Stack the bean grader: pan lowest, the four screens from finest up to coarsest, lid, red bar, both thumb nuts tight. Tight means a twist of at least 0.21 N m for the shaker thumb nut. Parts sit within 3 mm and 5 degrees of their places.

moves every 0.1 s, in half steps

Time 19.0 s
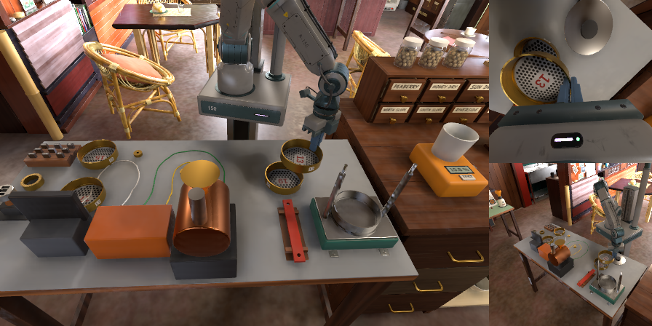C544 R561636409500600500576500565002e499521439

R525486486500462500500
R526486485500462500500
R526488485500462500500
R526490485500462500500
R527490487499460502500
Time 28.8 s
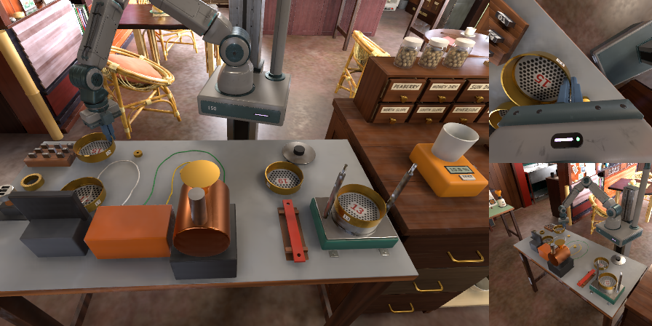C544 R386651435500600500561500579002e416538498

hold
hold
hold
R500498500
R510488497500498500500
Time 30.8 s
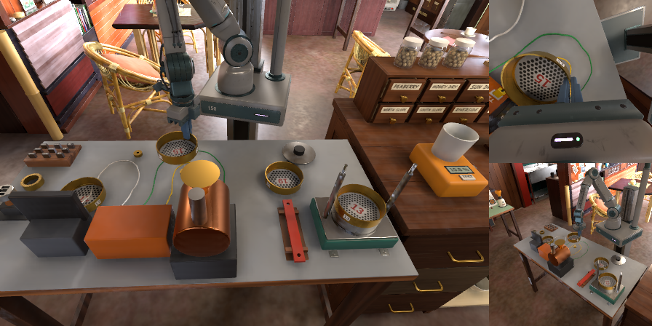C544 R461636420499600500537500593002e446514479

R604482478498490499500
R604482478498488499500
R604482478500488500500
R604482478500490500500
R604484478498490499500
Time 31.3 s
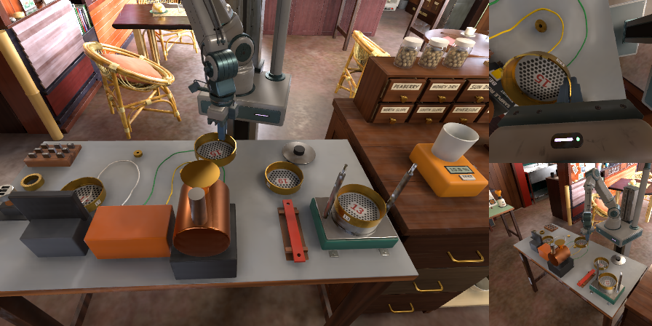C544 R490631414499600500528500596002e457512468

R604484478498488499500
R604482478500488500500e531510452
R604482478501490498500
R603482480499490497500
R605484481498488499500
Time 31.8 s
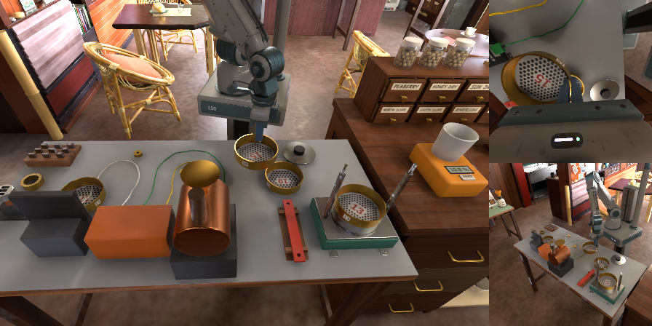C544 R519627408500600501518499598002e467514455

R605486481498488499500
R605488481498490499500
R606490485498490499500
R607492488498488499500e556530447
R609496488498488499500
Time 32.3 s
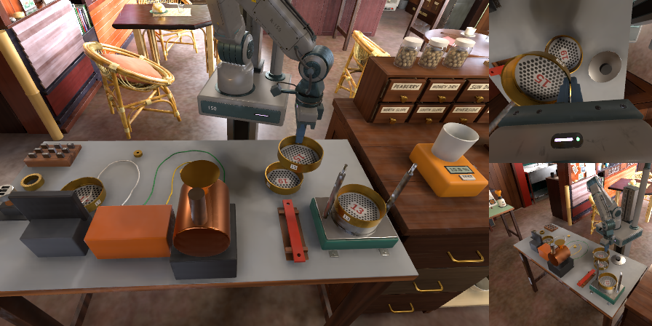C544 R548624404500600500507500600002e482520441

R606500489500490500500
R607500486500490500500
R604502478498490499500
R588504460498490499500
R564506440
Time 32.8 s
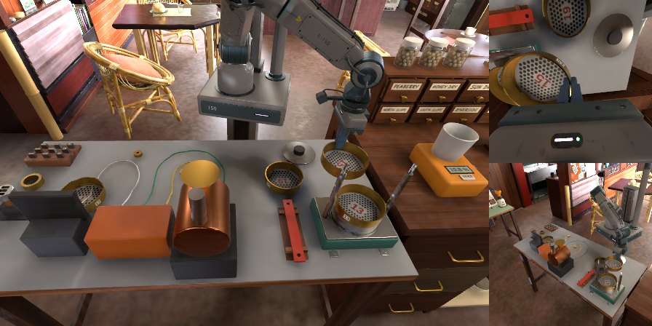C544 R576625399499600501497499600002e501531429

R535510419498496499500e531556461
R515510407
R505510409
R503506425
R501504451
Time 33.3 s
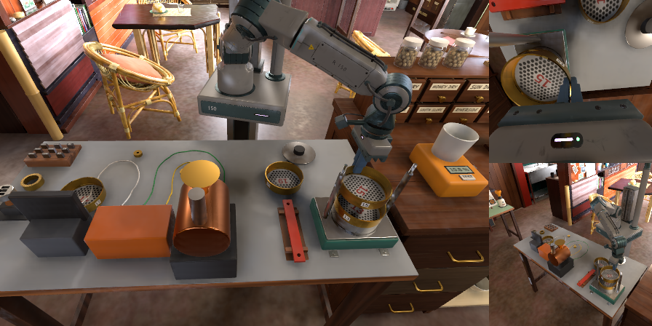C544 R581628376499600501496499600002e509545420

R498500478
hold
hold
hold
hold
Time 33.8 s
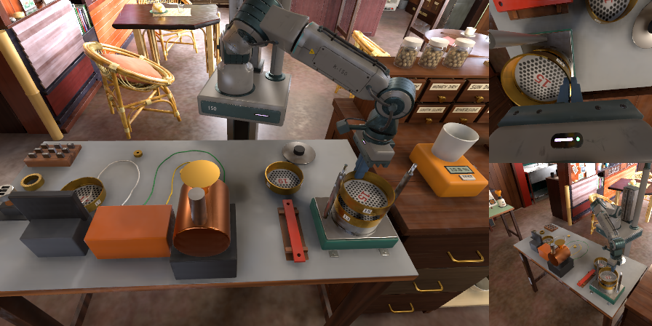C544 R581628373499600500496500600002e509546420

R500510500
R501520498
R501524498
R500518500
R499512502
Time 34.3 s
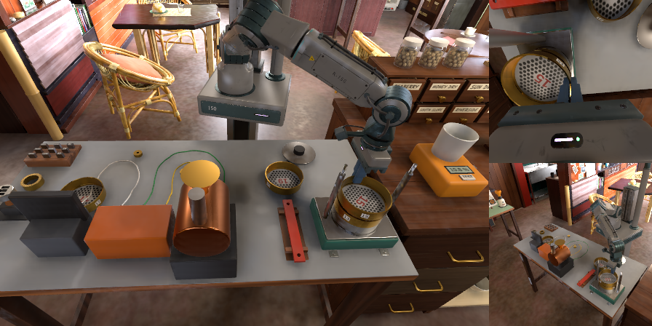C544 R581633373499600500496500600002e510548419

R500508500
hold
R500500500499500497500
hold
hold
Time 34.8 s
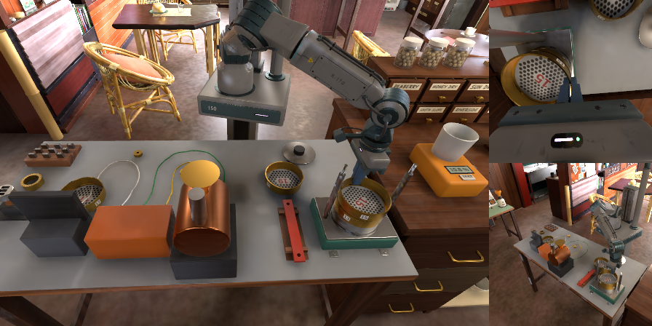C544 R581634373501600500496500600002e510549418

R498500499500500500518
hold
hold
hold
R500494500
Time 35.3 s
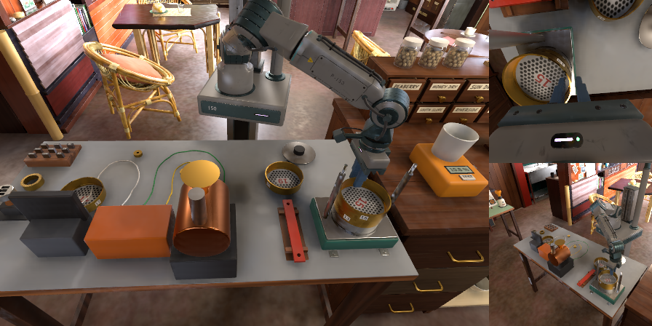C544 R581634373501600500496500600020e509549418

R500468500
R496442505500500500510e491476511
R473444517500502500500e470464516
R447462530500506500500e450452523
R421486539500508500500e432448528
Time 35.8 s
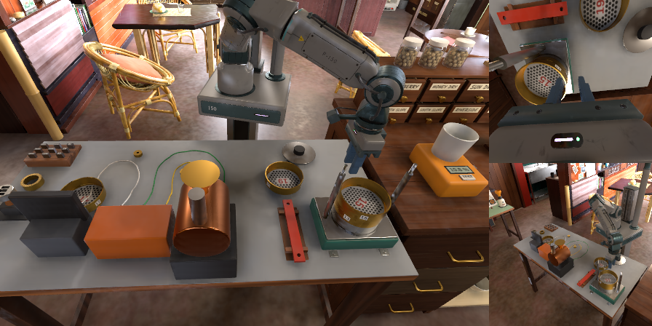C544 R573623377501600499498501600030e503541422

R406504544502508501500e422450531
R395512535502508501500e421458530
R390514522500508500500e422466531
R390514511500508500500e427474531
R390514505502510501500e431482530
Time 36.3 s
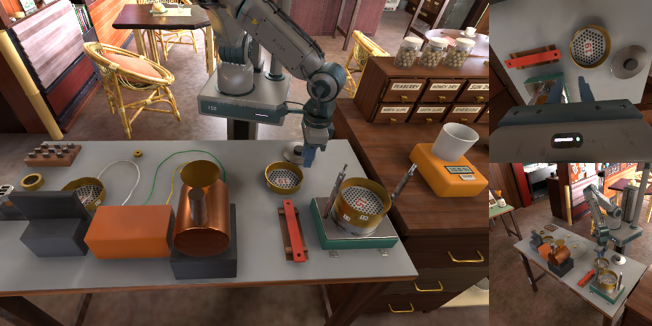C544 R544626384500600499506501600030e482530431

R389514502502510501500e433486531
R386514503502508501500
R388514504500508500500
R388514504500510500500
R388514504500510500500
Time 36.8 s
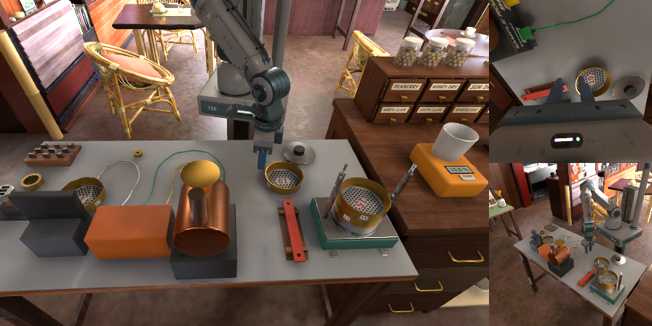C544 R514630385501600500515500599030e465526440

R390514505500508500500e441498532
R390514505502508501500e443502533
R390514505502508501500e448504533
R389514506499508502500e450504533
R389514506499508502500
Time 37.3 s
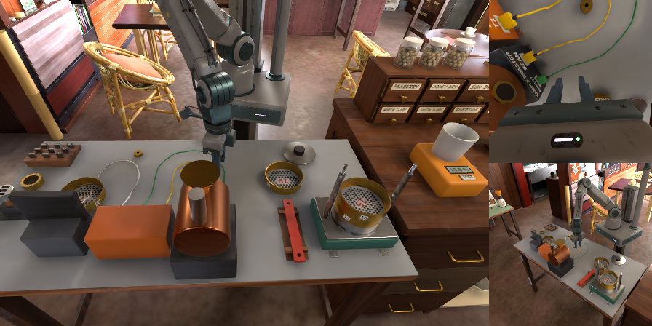C544 R487634386500600500522500598030e450526450

R387516506500510500500
R387514506500510500500
R389512506500508500500
R389512506500508500500
R390512505500508500500e456522527
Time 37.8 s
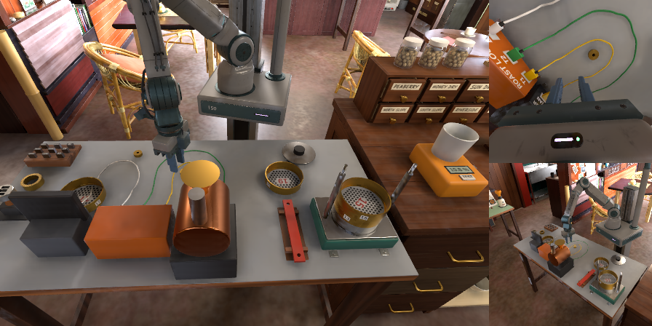C544 R453638387501600500531500595030e438529458

R390510505499510502500e456526527
R389508506500510500500
R387508506500508500500
R387508506502508501500
R389506506499508502500
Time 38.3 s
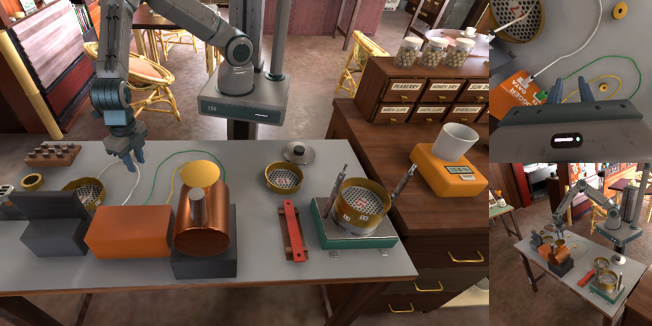C544 R423640388501600500538499592030e427537465

R389506506499510502500
R389510506500510500500e463540511
R394518506500508500500e463548506
R403528505499506502500e469548502
R428538503499506502500
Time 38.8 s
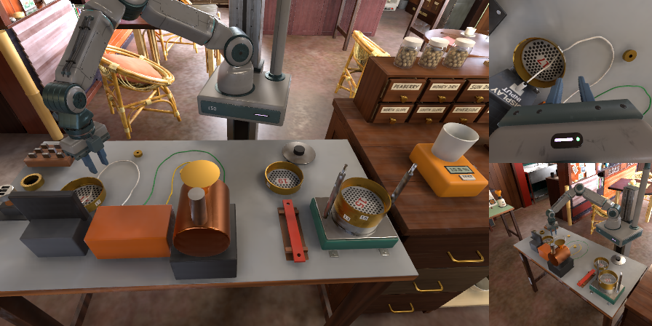C544 R394645390500600500545500589030e418548467

R456542501
R480528501
hold
R500500500
hold
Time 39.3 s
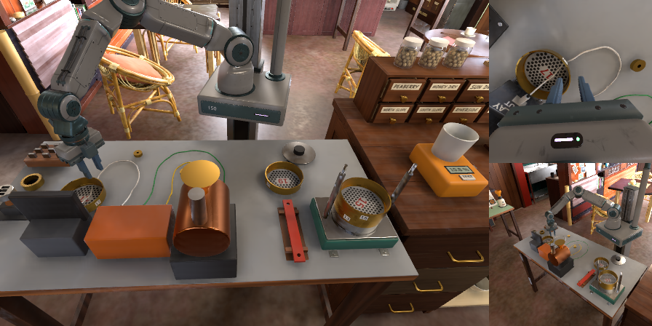C544 R390650390500600500546500589030e415553466

R501502498
R503516499
R501532498
R501540498
R501540498
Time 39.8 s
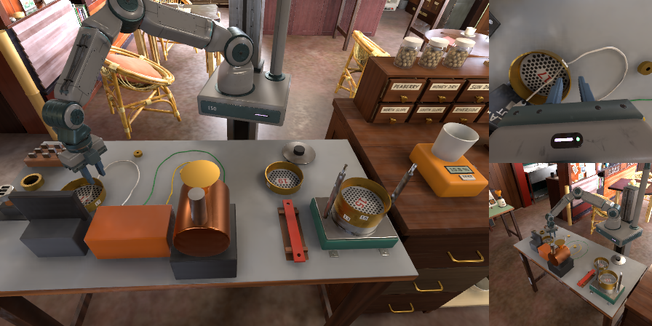C544 R390657390500600500546500589030e414556464

R501532498
R500522500
R499510502
hold
hold
R500500500500500500470
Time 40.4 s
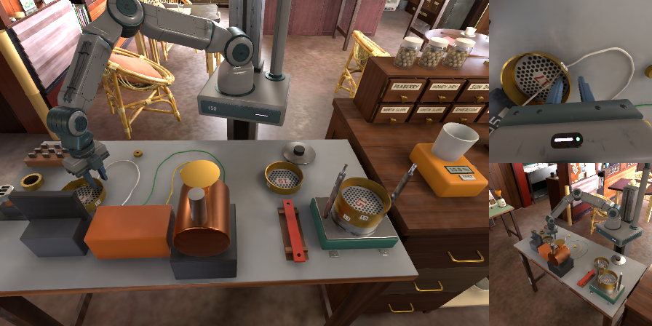C544 R390661390500600500546500589030e414559463

hold
hold
hold
R500498500
R500484500
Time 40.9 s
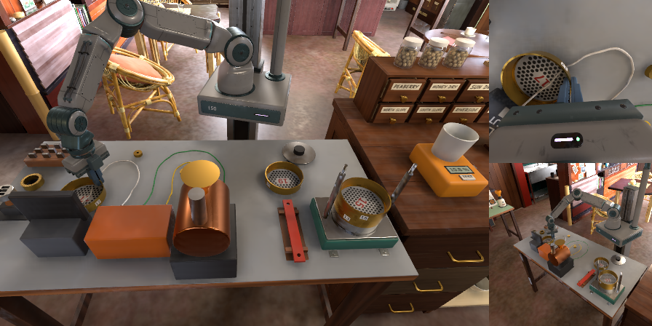C544 R391661390500600500546500589002e414559463

R500466500
R499446497
R500434496e506466522
R502446496
hold
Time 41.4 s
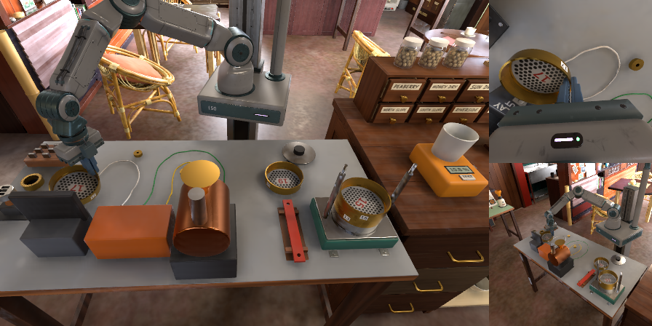C544 R391649390500600501546499589003e416553465

hold
hold
R499502517493500486500
R502508533485500472500
R498520536481502466500
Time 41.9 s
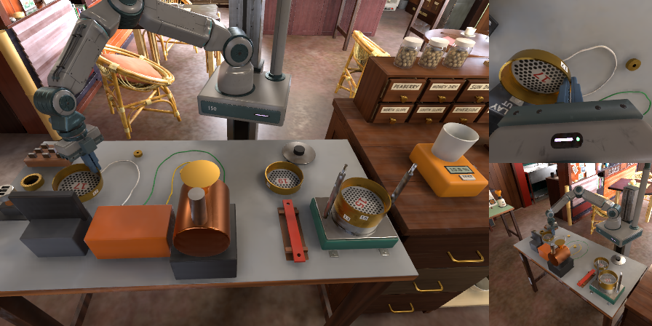C544 R391650394513599494546499589003e412555471

R502532527482502469500
R503538514490500483500
R501536507496500494500
R501526503
R500516500
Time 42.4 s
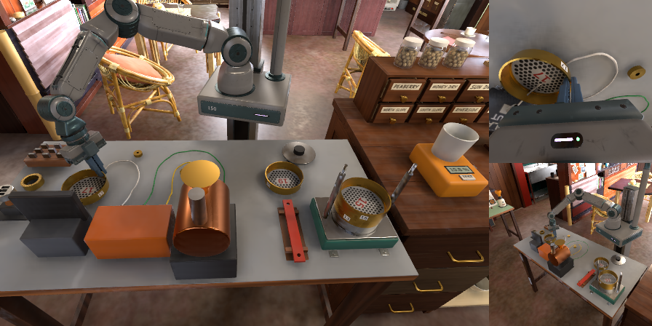C544 R391659397525596488546499589003e406564478

hold
R500502500
hold
hold
R500498500499500502527
hold
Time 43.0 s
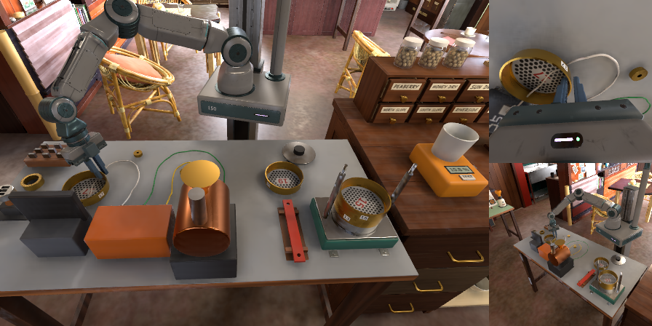C544 R391660397524596487546500589026e406565478

hold
hold
R500502500502500501500
R499504502507500514500
R497506501514500525500
R498506499518500531500e527462459
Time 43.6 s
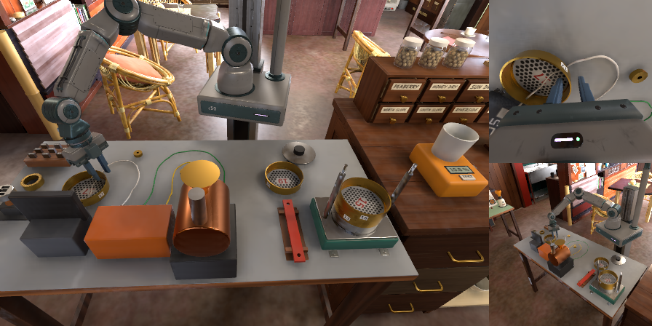C544 R391660397515599492546500589030e409560475

R496506500516500530500
R497504501509500521500
R499500502
hold
R497500501500500500470
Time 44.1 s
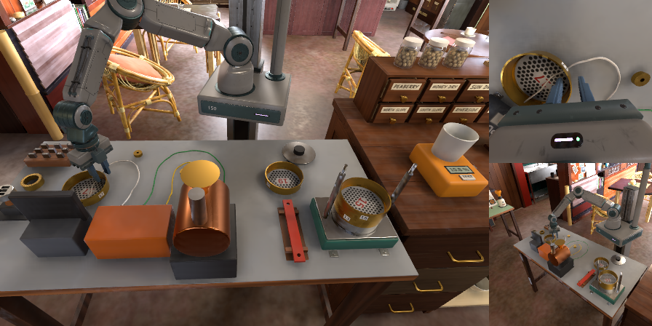C544 R390661397500600499546501589030e413556469

hold
hold
hold
R500496500
R502484501
R500466500
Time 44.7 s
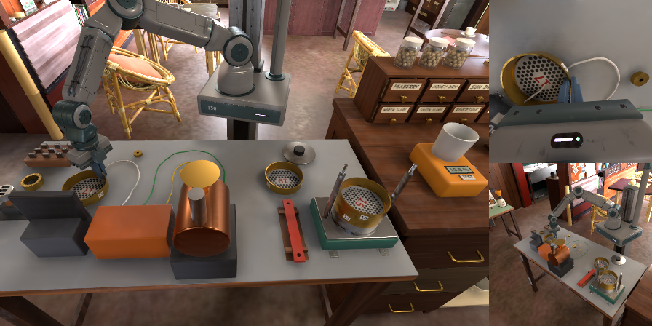C544 R390660397500600500546500589002e413555469

R500448500500500500500
R500440500
R501458498
hold
R500498500
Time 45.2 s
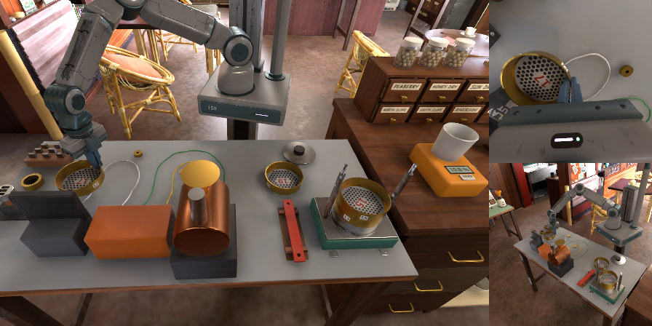C544 R390650397500600500546500589002e415549471

hold
hold
hold
R522478500499498502500
R548458500499496502500
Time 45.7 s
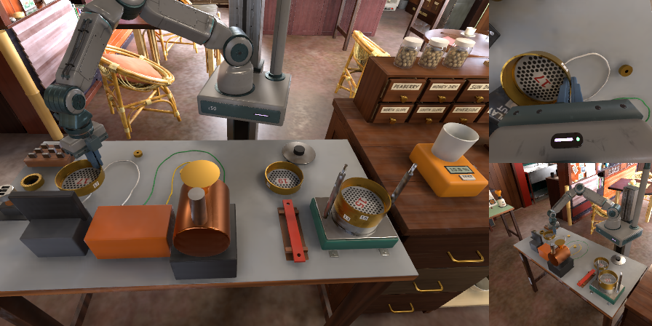C544 R392648397500600500546500589002e416547471

R576458499500494500500
R598472499498492499500e528456505
R608480501498492499500e532458502
R611482502500492500500e535460495
R610484500500492500500
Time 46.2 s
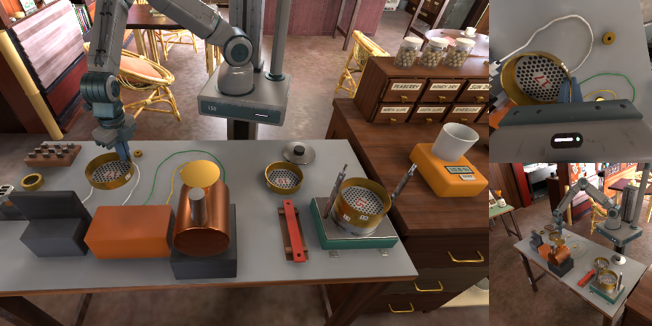C544 R417640398499600500540501592002e425535472

R611486498500490500500
R610484500501490498500
R610480500501492498500
R609478497498492499500
R609478497498490499500e541474484
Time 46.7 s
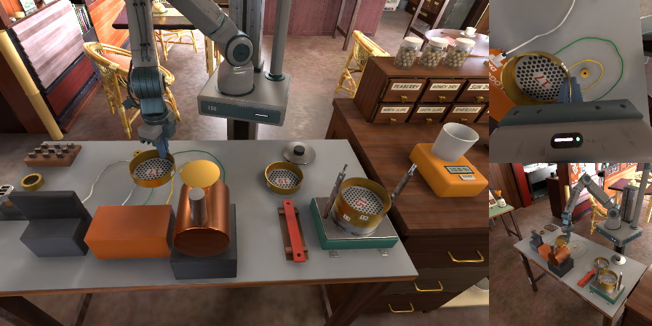C544 R447636397500600500532500595002e437525468

R609476497500490500500e537478483
R607476498500492500500
R608476499500492500500
R609478497500492500500
R609478497498492499500
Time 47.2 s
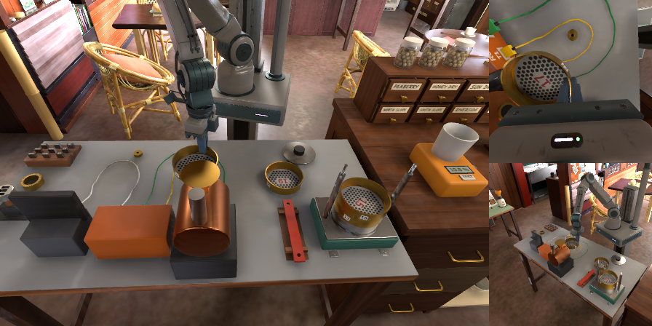C544 R477630397499600500524500597002e449519462

R609478497498490499500
R608476499500490500500e541494474
R607476498500492500500
R607476496498492499500
R609476497498492499500
